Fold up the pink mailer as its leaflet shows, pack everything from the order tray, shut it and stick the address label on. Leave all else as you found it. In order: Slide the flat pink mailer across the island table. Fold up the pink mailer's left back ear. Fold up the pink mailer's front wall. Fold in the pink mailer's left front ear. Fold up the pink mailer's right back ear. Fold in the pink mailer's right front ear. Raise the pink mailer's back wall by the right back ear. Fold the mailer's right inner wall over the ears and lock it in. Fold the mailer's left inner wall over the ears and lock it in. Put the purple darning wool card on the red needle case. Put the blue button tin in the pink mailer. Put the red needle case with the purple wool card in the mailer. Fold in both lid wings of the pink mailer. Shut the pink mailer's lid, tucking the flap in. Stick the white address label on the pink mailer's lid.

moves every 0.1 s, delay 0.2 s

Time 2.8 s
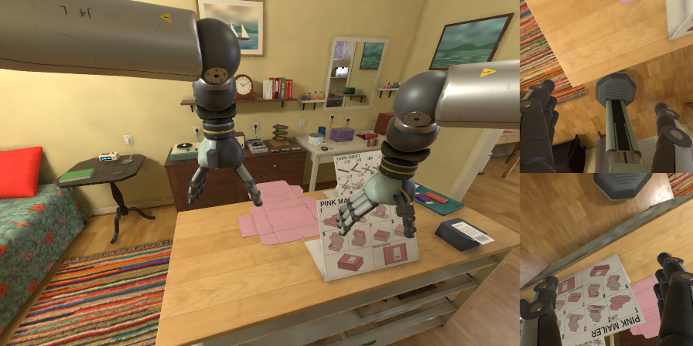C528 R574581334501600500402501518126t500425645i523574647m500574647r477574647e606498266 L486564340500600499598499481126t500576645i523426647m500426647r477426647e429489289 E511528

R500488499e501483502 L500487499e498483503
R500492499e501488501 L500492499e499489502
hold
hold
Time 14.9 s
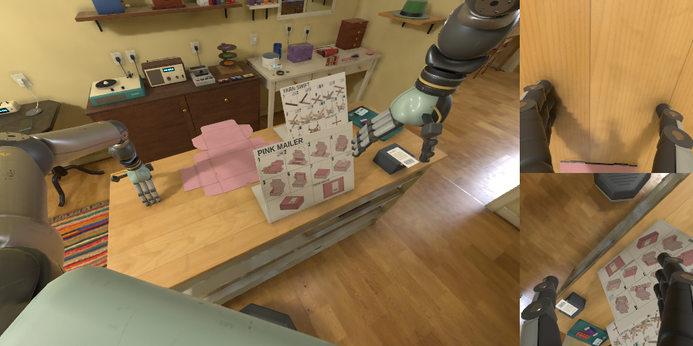C549 R582574333501600500403500526126t500425645i523574647m500574647r477574647e609490263 L381671375501600500457500591126t500577644i523423645m500424645r477424645e391562312 E515549

L461508470t500492503i500504502m500503502r500503502
L469508471t500496502i500501501m500501501r500501501
L481509479t500499500m500499500r500499500
L491509489t500501500i500499500
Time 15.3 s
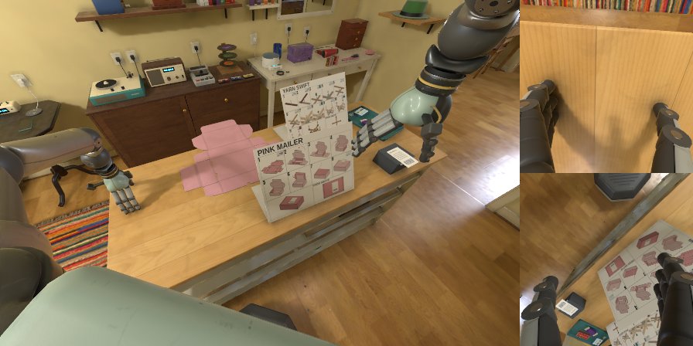C549 R582574333501600501403500526126t500425645i523574647m500574647r477574647e609490263 L365671365500600500458500591126t500573645i523426646m500426646r477426646e383560304 E515549

hold
Lt500501500i500499500m500499500r500499500
L498506496m500499499r500499499
L509495502t500504498i500496498m500496498r500496498e500494500
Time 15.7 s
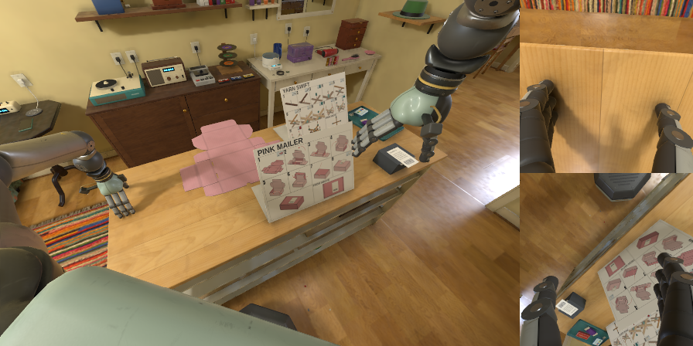C549 R582574333501600500403500526126t500425645i523574647m500574647r477574647e609490263 L363671362500600500458500591126t500576645i523425646m500425646r477425646e380560301 E515549

L523485509t500509494i500491494m500491494r500491494e501488503
L535486517t500513492i500488492m500488492r500487492
L543493521t500511492i500490493m500490493
L545499522
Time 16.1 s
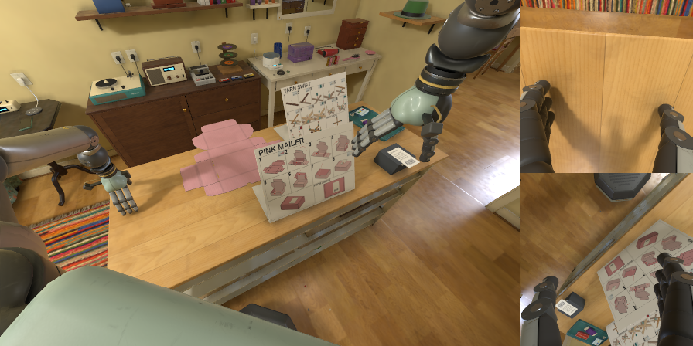C549 R583574333501600500403501526126t500425645i523574647m500574647r477574647e610490263 L370667364500600499458500591126t500581642i523420643m500419643r477420643e381557301 E515549

L545501523t500504497i500497498
L544501523r500499499
L544501523
L545500523
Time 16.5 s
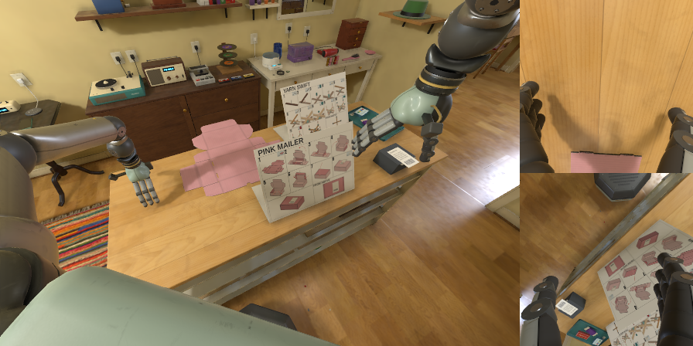C549 R583574333501600500403501526126t500425645i523574647m500574647r477574647e610489263 L391666376500600499458501591126t500590635i523412637m500412637r477411638e391558312 E515549

L545500523
L543500523500501500500
L543501522t500498501i500502501m500501501r500502501
L539503520i500501501m500499500r500501501
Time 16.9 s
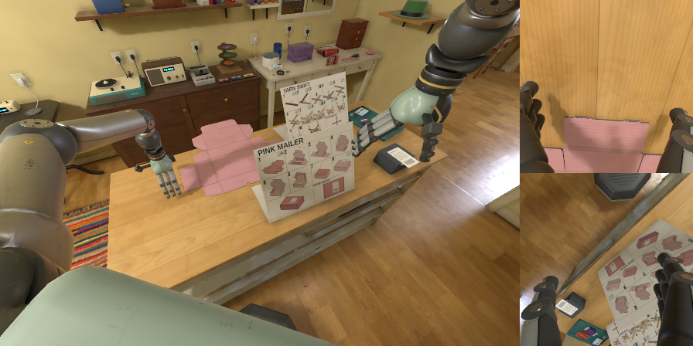C549 R582574333501600500403501526126t500425645i523574647m500574647r477574647e610490263 L411667387500600499459501591126t500591635i523411637m500411637r477411637e404560322 E515549

L530506515501500500500t500494504i500503502m500502502r500503502
L518511508t500498501i500501501r500501501
L506515502t500497502i500503501m500504502r500503501
L500510500t500501499i500500501m500501500r500500501
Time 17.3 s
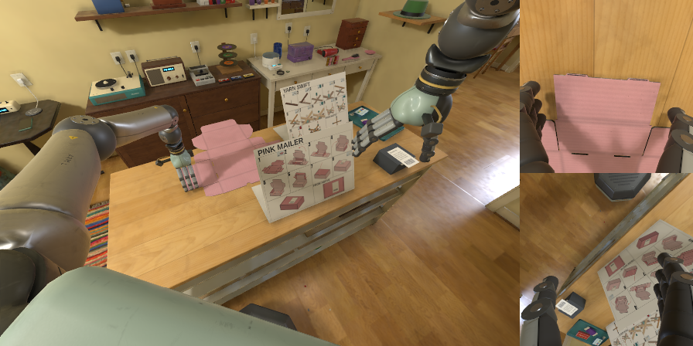C549 R582574333501600500403501526126t500425645i523574647m500574647r477574647e609489263 L423669393500600499459501591126t500588637i523413639m500412638r477413638e415563327 E515549

Lt500500501i500501501m500502501r500501501
L500500499t500495503i500503502m500504502r500503502
Lt500490505i500507503m500506503r500507503
Lt500499500i500502501m500499500r500502501
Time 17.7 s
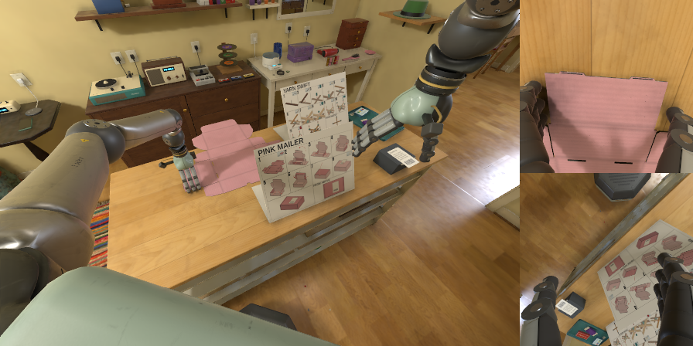C549 R582574333501600500403501526126t500425645i523574647m500574647r477574647e610489263 L424672394500600499459501591126t500588637i523414640m500415639r477414640e418565328 E515549

Lt500499502i500504503m500501502r500504503
Lt500497502i500506504m500504503r500506504
Lt500492505i500505503m500509505
Lt500494503i500505503m500506503r500499499
Lt500501500i500505503m500505503
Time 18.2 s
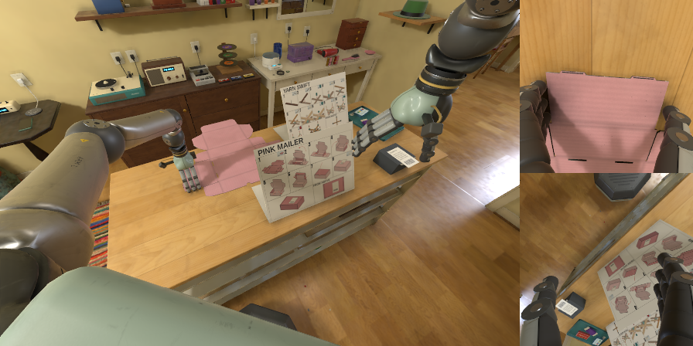C549 R582574333501600500403501526126t500425645i523574647m500574647r477574647e610490263 L424672394500600499459501591126t500584640i523419642m500417642r477418642e418565328 E515549

Lt500502499i500505503m500499500
Lt500495502i500503501m500503501r500505502
Li500503501r500505503
Lt500494503i500504501m500504502r500505503
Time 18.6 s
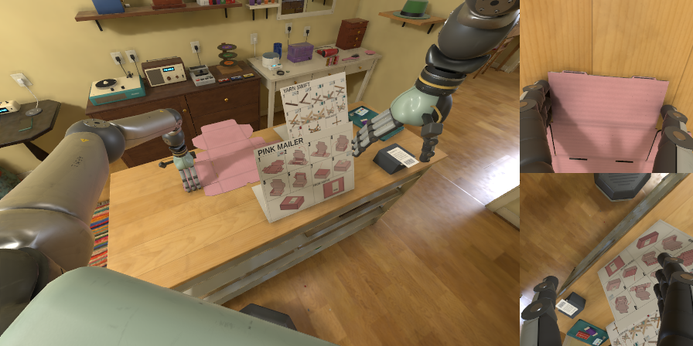C549 R582574333501600500403501526126t500425645i523574647m500574647r477574647e610490263 L424672394500600499459501591126t500582641i523421644m500420644r477418642e418565329 E515549

Li500505502m500504502
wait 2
L500502499
L500500499
L499499499
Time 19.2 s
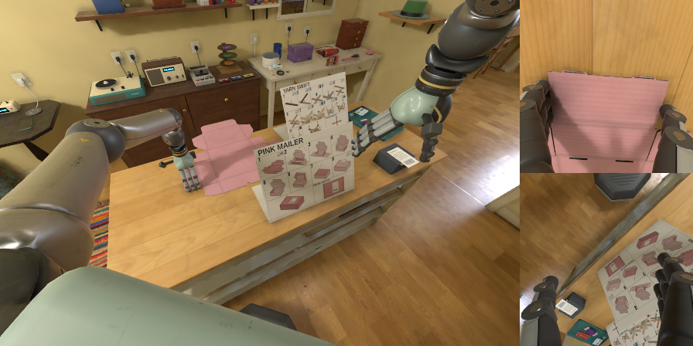C549 R582574333501600500403501526126t500425645i523574647m500574647r477574647e610490263 L424671394500600499459501591126t500581642i523421644m500421644r477420643e418565329 E515549

L499498499
L500497499i500504502m500504502
L500496499t500495502i500503501m500503501r500503501
Lt500495502m500503501r500503501
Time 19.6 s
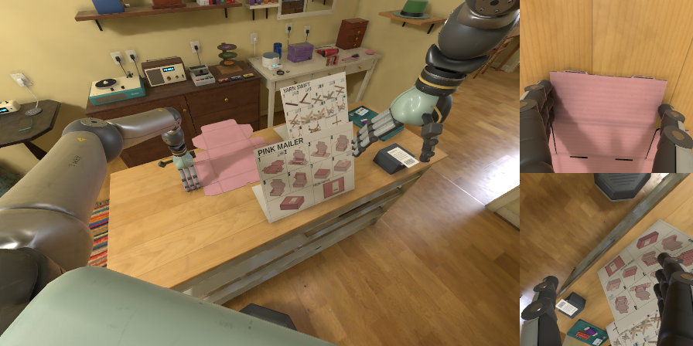C549 R582574333501600500403501526126t500425645i523574647m500574647r477574647e610490263 L424670394500600499459501591126t500579643i523424645m500423645r477422644e417565328 E515549

Lt500494502i500503501m500503501r500504502
L501500499t500492503i500505502m500505502r500506503
Lt500502500i500500501m500500501r500501501
Li500498500m500499500
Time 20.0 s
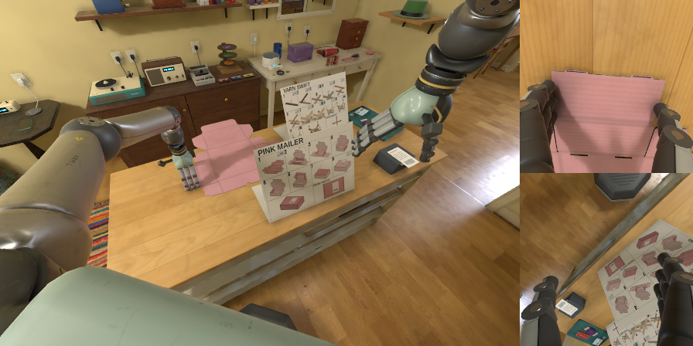C549 R582574333501600500403501526126t500425645i523574647m500574647r477574647e610490263 L424670394500600500459501591126t500572646i523428647m500427646r477427646e417564328 E515549

hold
hold
L495482498501509503500
L488466498502518505500
L474468497503523507500
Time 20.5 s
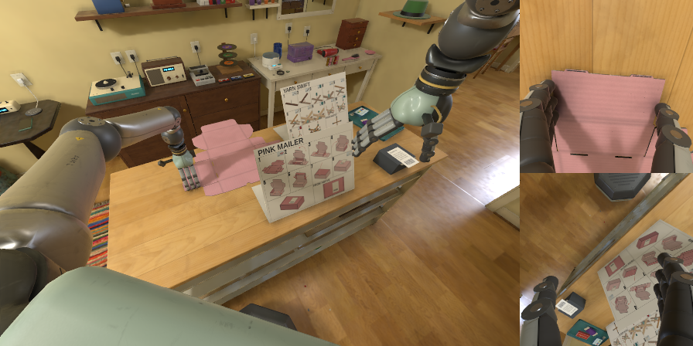C549 R582574333501600500403501526126t500425645i523574647m500574647r477574647e610489263 L424669393500600499461500592126t500576645i523426647m500426647r477426647e417564328 E515549

L461480495503526508500
L454485495502527508500
L453486496503527508500
L453486496503527508500
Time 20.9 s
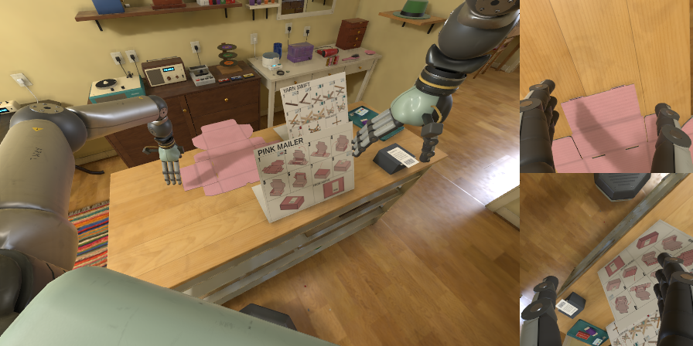C549 R582574333501600500403501526126t500425645i523574647m500574647r477574647e610490263 L411656393490599506496494600126t500576645i523426647m500426646r477426646e406554324 E515549

L453486495503527508500
L454486495503527508500
L453486495503527508500
L453486496503527508500
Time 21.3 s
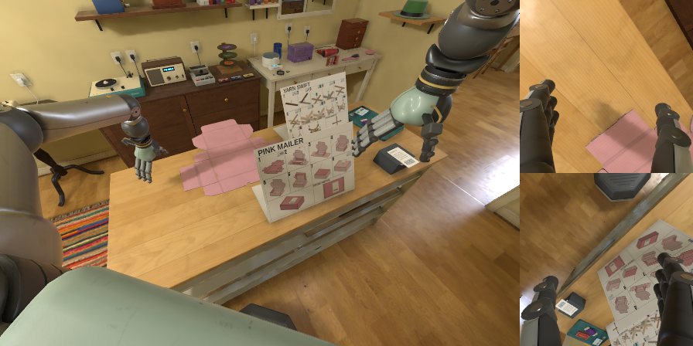C549 R582574333501600500403501526126t500425645i523574647m500574647r477574647e610490263 L387649392482597518542491590126t500576645i523426647m500426646r477426646e391548313 E515549

L457487496503525507500e475503473
L473492497502515505500e484507482
hold
hold
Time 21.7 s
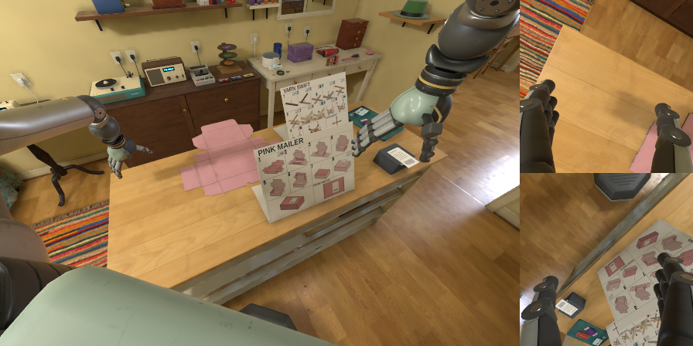C549 R583574333501600500403501526126t500425645i523574647m500574647r477574647e610490263 L370644391481594527570494572126t500576645i523426647m500426646r477426646e382548304 E515549

L502500499500500500500
hold
Lt500499500
Lt500483507i500509504m500507504r500507503
